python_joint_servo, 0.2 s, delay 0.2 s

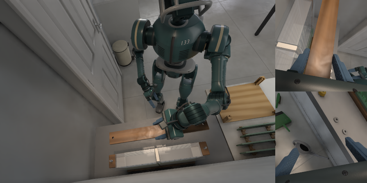R joints -27 18 -18 122 -145 51 -90, 293 -73 46, 42 60 -68, 83 5 56, 110. L joints 71 11 -28 79 -117 100 -18, 584 40 444, 28 -58 -77, -89 -45 1, 53. Torso joints 485. Base. Camera 715 101 1076, -40 -29 -87, -33 93 -16
right.servo_j([-0.479, 0.315, -0.315, 2.125, -2.527, 0.884, -1.577])
right.gripper.move(0.110)
left.servo_j([1.232, 0.189, -0.484, 1.377, -2.037, 1.740, -0.309])
left.gripper.move(0.053)
torso.move(0.485)
base.move(0.000, 0.000, 0.000)

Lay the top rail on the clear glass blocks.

right.servo_j([-0.480, 0.315, -0.315, 2.125, -2.525, 0.884, -1.577])
left.servo_j([1.452, 0.123, -0.509, 0.884, -2.030, 1.633, -0.570])
left.gripper.move(0.041)
